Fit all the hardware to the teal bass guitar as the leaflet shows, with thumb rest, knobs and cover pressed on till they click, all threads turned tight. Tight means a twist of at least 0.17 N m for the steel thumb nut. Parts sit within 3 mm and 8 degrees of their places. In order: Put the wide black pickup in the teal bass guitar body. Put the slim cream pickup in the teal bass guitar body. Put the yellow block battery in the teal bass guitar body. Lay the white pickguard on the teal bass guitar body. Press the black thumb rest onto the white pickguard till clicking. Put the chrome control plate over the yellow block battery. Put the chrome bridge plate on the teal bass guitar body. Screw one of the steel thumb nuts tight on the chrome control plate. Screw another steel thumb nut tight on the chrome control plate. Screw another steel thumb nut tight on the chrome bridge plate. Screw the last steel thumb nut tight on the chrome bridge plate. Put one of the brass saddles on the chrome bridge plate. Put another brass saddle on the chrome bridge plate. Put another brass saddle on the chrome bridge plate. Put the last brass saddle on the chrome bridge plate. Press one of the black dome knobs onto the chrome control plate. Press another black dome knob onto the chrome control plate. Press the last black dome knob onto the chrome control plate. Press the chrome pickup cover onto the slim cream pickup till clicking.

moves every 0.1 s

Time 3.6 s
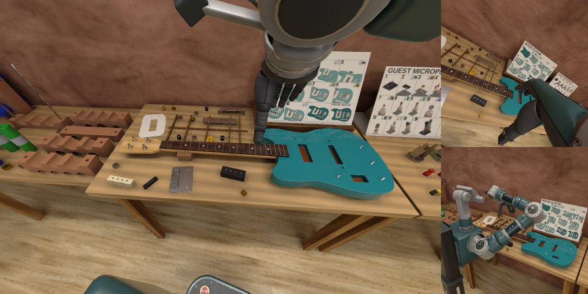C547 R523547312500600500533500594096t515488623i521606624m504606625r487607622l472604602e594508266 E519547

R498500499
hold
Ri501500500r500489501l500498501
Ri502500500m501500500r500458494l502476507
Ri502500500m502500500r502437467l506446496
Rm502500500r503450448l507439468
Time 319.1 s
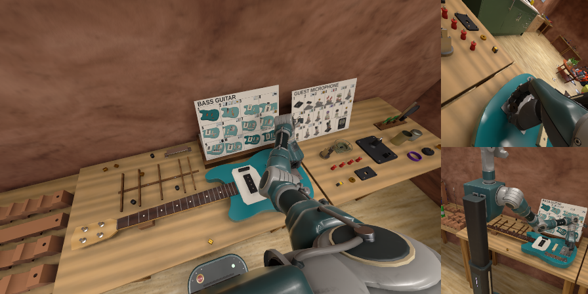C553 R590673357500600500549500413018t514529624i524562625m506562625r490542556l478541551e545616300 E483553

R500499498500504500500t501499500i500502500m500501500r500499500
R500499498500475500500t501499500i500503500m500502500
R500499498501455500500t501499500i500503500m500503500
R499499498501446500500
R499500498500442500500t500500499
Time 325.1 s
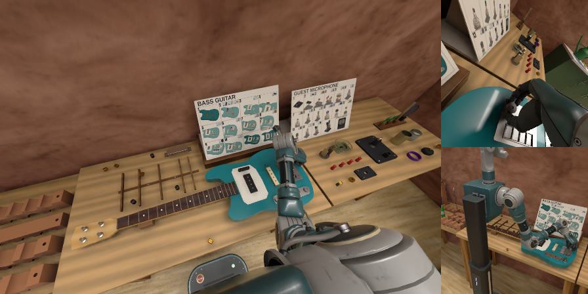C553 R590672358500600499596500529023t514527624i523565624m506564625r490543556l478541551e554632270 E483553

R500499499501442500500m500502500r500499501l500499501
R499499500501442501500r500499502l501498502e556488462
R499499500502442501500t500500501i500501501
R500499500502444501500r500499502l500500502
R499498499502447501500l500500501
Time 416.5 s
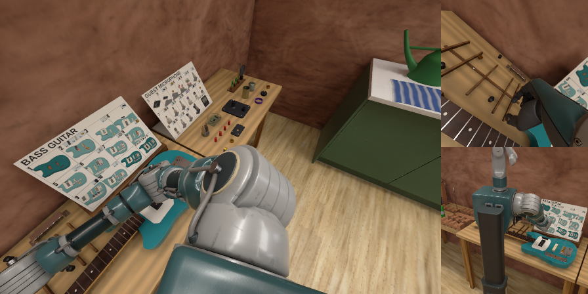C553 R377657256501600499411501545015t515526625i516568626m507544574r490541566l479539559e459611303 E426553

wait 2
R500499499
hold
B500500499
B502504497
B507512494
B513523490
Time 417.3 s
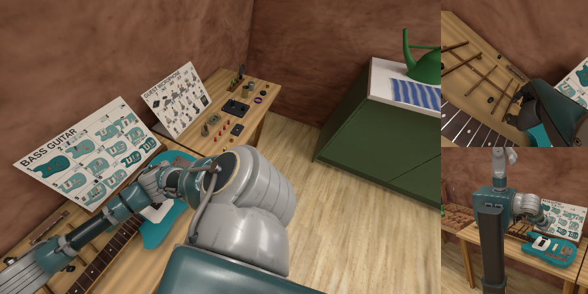C553 R376657256501600499411501545015t515526625i516568626m507544574r490541566l479539559e458611301 E426553

B518532485
B523540481
B527546479
B531551476
B533555474
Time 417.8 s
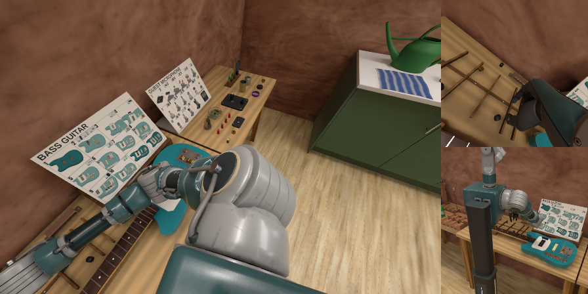C553 R376657256501600499411501545015t515526625i516568626m507544574r490541566l479539559e458611302 E426553

B534557473
B535558473
B535558473
B534556473
B531552475
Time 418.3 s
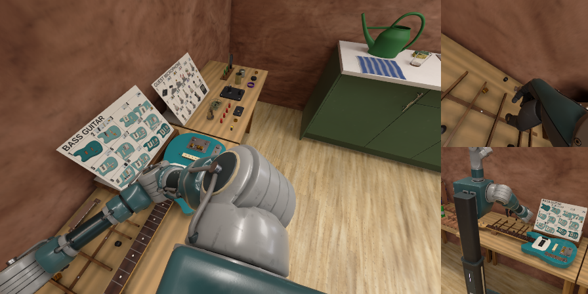C553 R377658257501600499411501545015t515526625i516568626m507544574r490541566l479539559e459611303 E426553

B528547477
B524542480
B520535483
B516526487
B511517492
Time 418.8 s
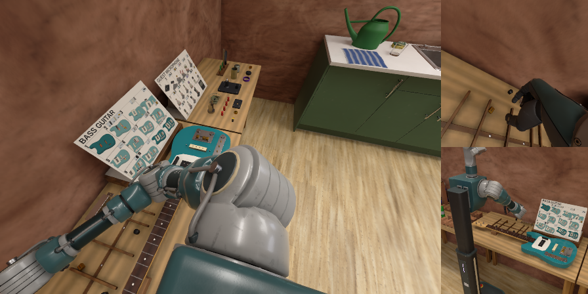C553 R377657257501600500411501545015t515526625i516568626m507544574r490541566l479539559e460611304 E426553

B505508496
hold
hold
hold
hold
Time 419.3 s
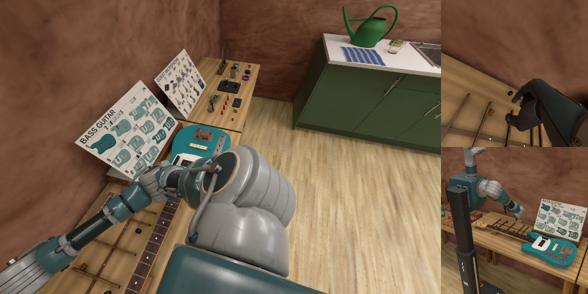C553 R377657256501600499411501545015t515526625i516568626m507544574r490541566l479539559e459611302 E426553

hold
hold
hold
hold
R500506498
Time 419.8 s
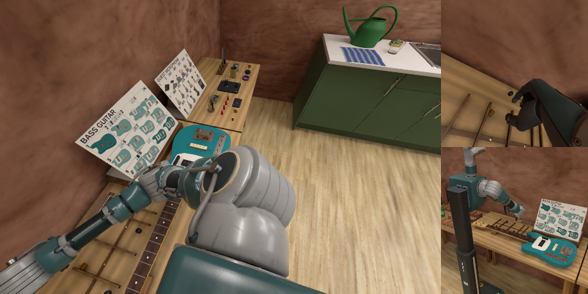C553 R377657256501600499411501545015t515526625i516568626m507544574r490541566l479539559e459611303 E426553

R498514496
R498525495
R499534496501501500500
R500539497
R500537498
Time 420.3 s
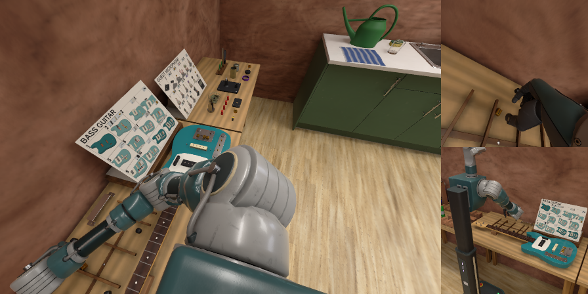C553 R376670255501600500411501546015t515526625i516568626m507544574r490541566l479539559e460615297 E426553

R500529499e501504493
R500519499
R500509499
hold
hold
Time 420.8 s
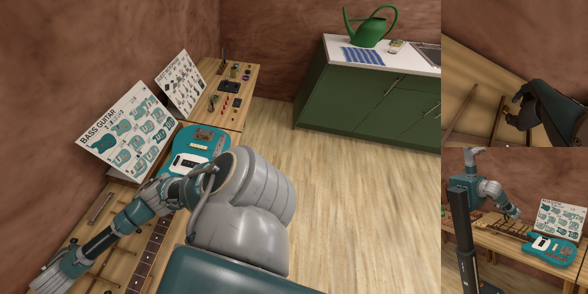C553 R375681255501600500411501546015t515526625i516568626m507544574r490541566l479539559e461616295 E426553

hold
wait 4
R500507499
R500515499500500501500
R501515499
R501510499
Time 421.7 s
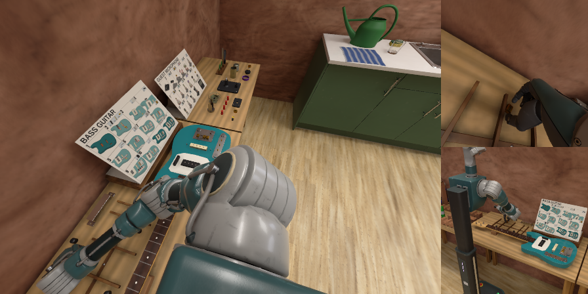C553 R375685255500600500411500546015t515526625i516568626m507544574r490541566l479539559e461617293 E426553

R501505499
hold
hold
Rt500504500i500497500
Rt500507500i500495500
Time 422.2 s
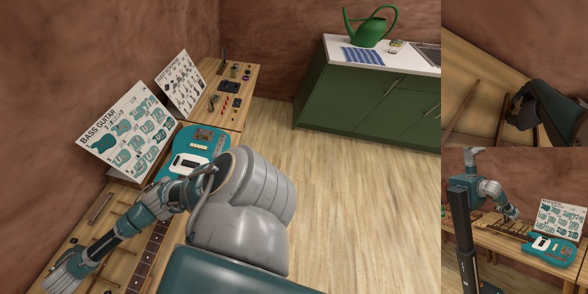C553 R375687255500600500411500546012t516528625i516566626m507544574r490541566l479539559e461618292 E426553

Ri500495500
Rt499506500i500494500
Rt499505500i500494500
Rt500505498i500495498
Rt502511496i502490496m500500498r500500498l500500498
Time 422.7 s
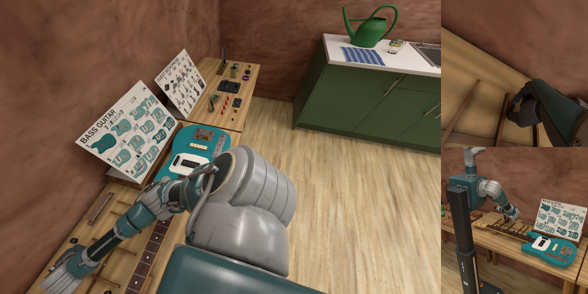C553 R375687255500600500411500546005t515532625i515562626m507544574r490541566l479539559e461618292 E426553

Rt502516494i503485494m500500497r500500497
Rt502517494i503484494m500500497l501500497
Rt502517494m500500497r500500497
Ri502483494m500500497r500500497l501501498
Rm500500497l500500498
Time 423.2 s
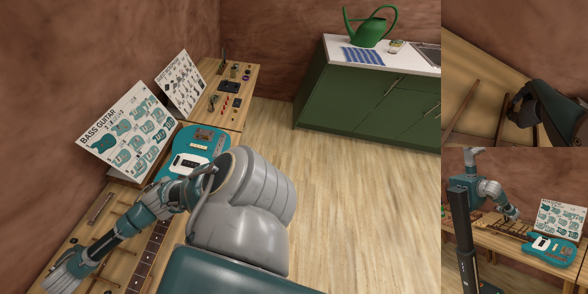C553 R375687255500600500411500546004t515534624i516561625m507544569r490541561l479540555e461618292 E426553

Rm500500497r500500497l500500498
R500498499
R500492499m500500497r500501497l500501498
R501485500
R505477505500501500500m500500497r500501498l500501498
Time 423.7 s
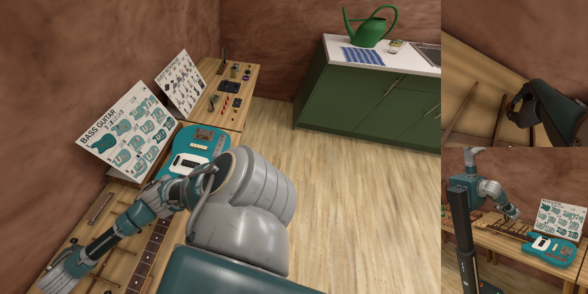C553 R376683255500600500411500546004t515534624i515561625m507544565r490541558l478541553e462617294 E426553

R510471512500503500500
R518470525500506500500e511494530
R526472537500509499500m500501499r500501499l500501499
R532477545500511499500
R535482548500512499500
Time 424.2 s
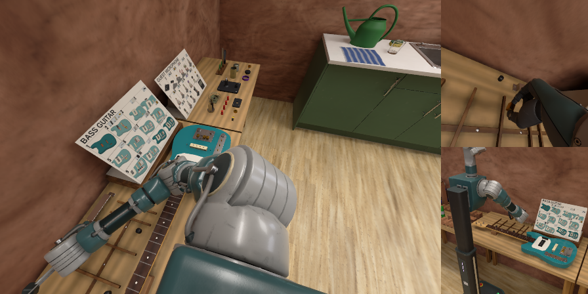C553 R386670270500600500418500557004t515534624i515561625m507545563r490542556l478542551e470616310 E426553

R536488549500512500500e532494537
R535491550500512500500e533491536
R535494551500512499500e535490533
R536497551500513499500e536488530
R536499550500513499500e537486528
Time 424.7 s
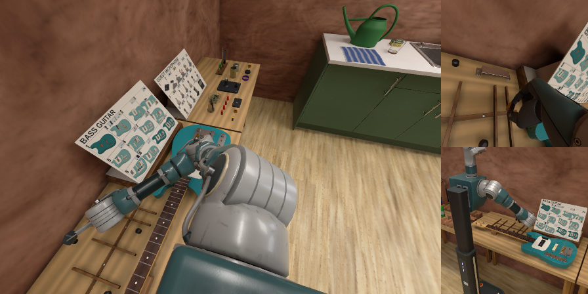C553 R407665300500600499435501576004t515534624i515561625m507545563r490542556l478542551e488611328 E426553

R536499550501512500500e536483527
R536500550501512500500e536480526
R536500550500512500500e536477524
R536499551500512499500e534474522
R536499551500513499500e532472520
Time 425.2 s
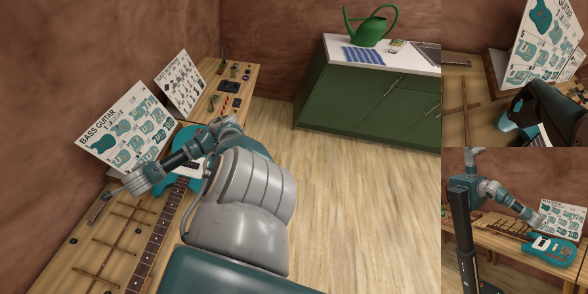C553 R425664328501600499453501588004t515534624i515561625m507545563r490542556l478542551e508600341 E426553

R535499551500513500500e530469518
R535499550501512500500
R536499550501512499500
R536499551500513500500
R536499551500513500500
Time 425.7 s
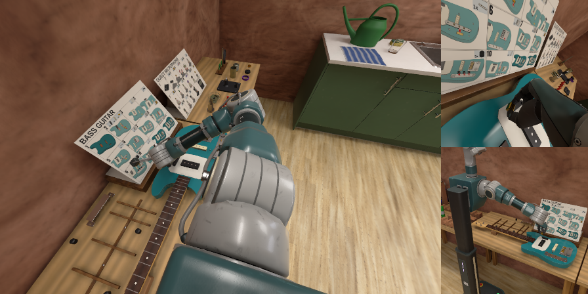C553 R442665352500600499472501596004t515534624i515561625m507545563r490542556l478542551e522583349 E426553

R537499551501512500500
R536499550501512500500
R536499550500512500500
R536499550500512500500
R535499550501512500500
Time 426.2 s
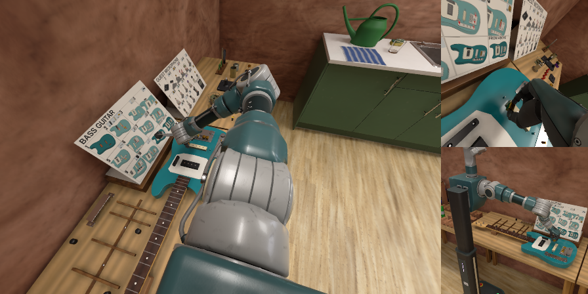C553 R463665383500600500497500600004t515534624i515561625m507545563r490542556l478542551e529567352 E426553

R534500547501512499500
R531501543500511499500
R523503531500508500500
R514504519501505500500
R507502507
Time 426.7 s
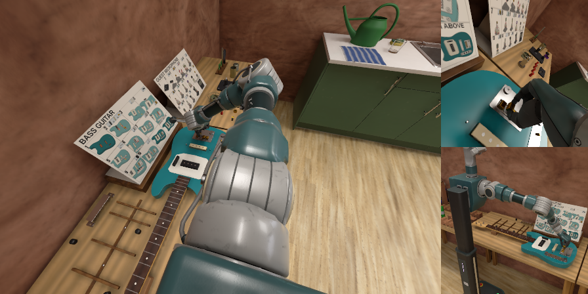C553 R474666400501600500512500599004t515534624i515561625m507545563r490542556l478542551e529563352 E426553

R502500501
hold
hold
R501505497500504501500
R502510497500507502500
R502510497
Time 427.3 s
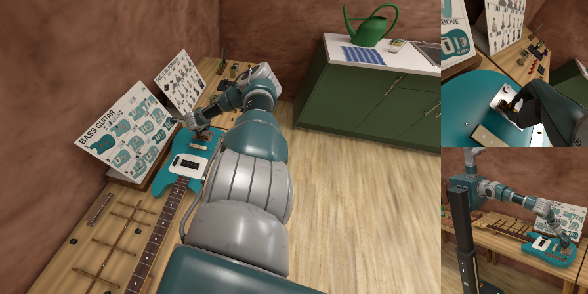C553 R475669400499600500517500599004t515534624i515561625m507545563r490542556l478542551e529566352 E426553

R501507498501502501500
R501505498
R501503499
hold
hold
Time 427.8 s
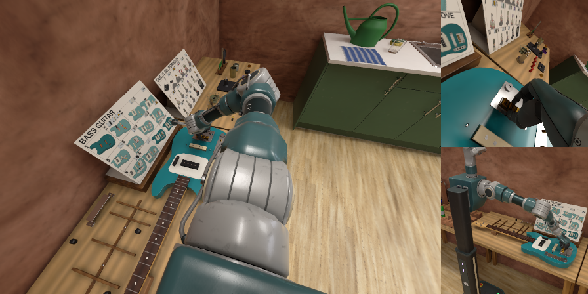C553 R475672400499600501519500598004t515534624i515561625m507545563r490542556l478542551e529569351 E426553

hold
Rt502513496i502487496
Rt501504499i501496499
Rt500499500i500501500
Rt500499500i500501500
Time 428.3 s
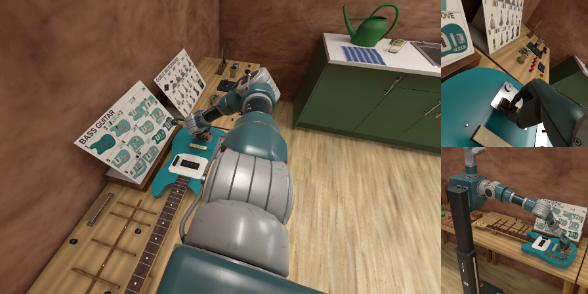C553 R475672400499600501519500598005t515533624i515562625m507545563r490542556l478542551e529569351 E426553

Rt500498500i500501500
Rt500498500i500502500
Rt500496500i500503500
hold
Rt500497500m500499504r500498502l500499501
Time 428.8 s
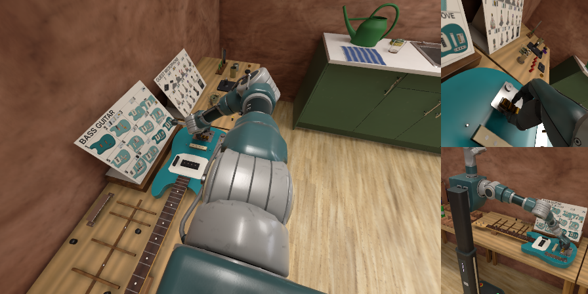C553 R475672400499600501519500598012t515529624i515566626m507545563r490542556l478542551e529569351 E426553

Rm500498507r500498506l501498505
Rm499498507l500499504
R501494499m499500505l501498504
R501488499m500501504r500500502l501498503
R501484499m500501503r500500502l501499503
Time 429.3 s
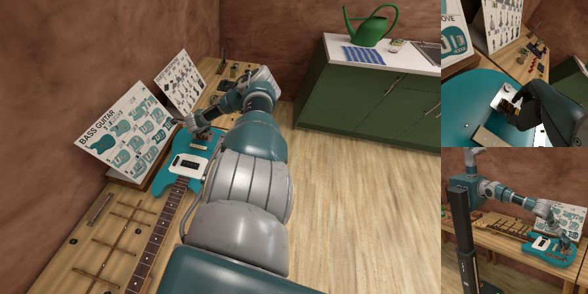C553 R475669400499600501519500598013t515527624i515567626m506543571r490540562l479539556e529566352 E426553

R500485498r500500502
R500490499m500500502r500500502
Rr500500502l500500501
Rl500500501
Rl500500501
hold
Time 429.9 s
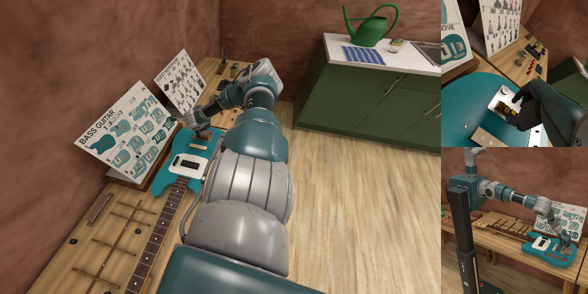C553 R475666400499600501519500598013t515527624i515567626m507543574r490540566l479539559e530563352 E426553

R501499498t500495501i500506501m499500504
Rt500484502i501518502m499503521
Rt500471501i504529501m498525542
Rt500468498i504528498m498548543
Rt500476496i506520496m501558527
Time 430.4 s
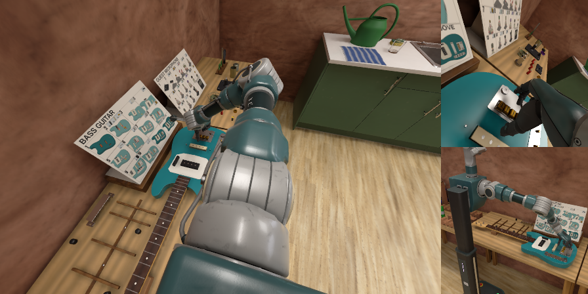C553 R475666400499600501519500598077t515496625i519598626m504577622r490540566l479539559e530563352 E426553

Ri505510497m502537508
Rm502519501
Rm501506500
hold
Rt500506502i501501500m500499500
R498497493500498500500t500513502i501495500m500493500
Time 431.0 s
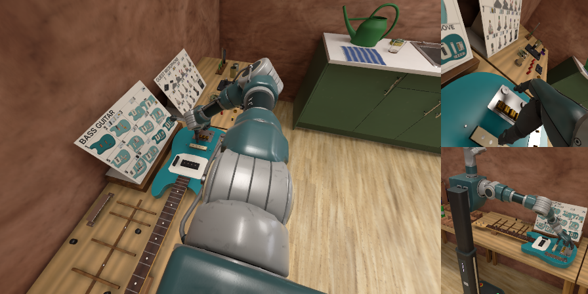C553 R475666400499600501519500598096t515488623i523602625m506606626r490540566l479539559e530563352 E426553

R495494486500496500500t500517502i500490500m500489500
R490495471500492500500i500490499m500489499
R483498455500487500500t500509500i500490500m500489500
R478500444500484499500t500509499i500489500m500488500
R476500441500483499500t500510499i500488500m500488500
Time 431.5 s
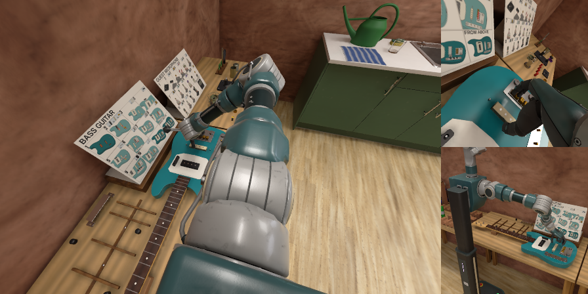C553 R468664383499600501500499600064t515509625i524586626m506589625r490540566l479539559e530561352 E426553

R475500439499482500500t500510500i500489500m500488500
R475500439499482500500t500510500i500489500m500488500
R475500439500482500500t500508500i500495500m500493500e495520498
R475500439500482500500t500502500i500495500m500495500e493526496
R475500439500482500500i500499500m500499500e493530494
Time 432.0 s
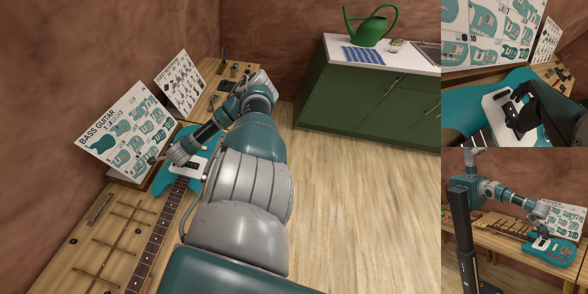C553 R454664351500600500468500595036t515522624i524573626m506573625r490540566l479539559e528572351 E426553

R476501439499482500500t501503499i500496499m500497499e492533492
R475500439499482500500t500501500i500499500m500499500e488534490
R475500439500482500500t500503500i500498500m500498500e485536488
R475500439500482500500t501508498i500496499m500496499r500500498l500501498e482537486
R475500439500482500500t500501500i500501500m500499500r500500501l500500501e480536484
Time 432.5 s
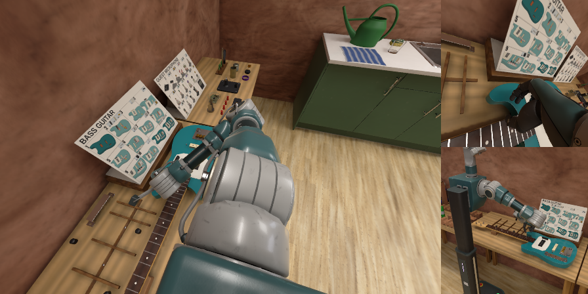C553 R441665319501600500439501579030t515525624i524569625m506570625r490540565l479539559e521592345 E426553

R475500439500482501500t500498500r500500501l500500501e477534482
R475500439500482501500m500502501
R475500439500482500500
R475499439500482500500
R475500439500482500500e467523475
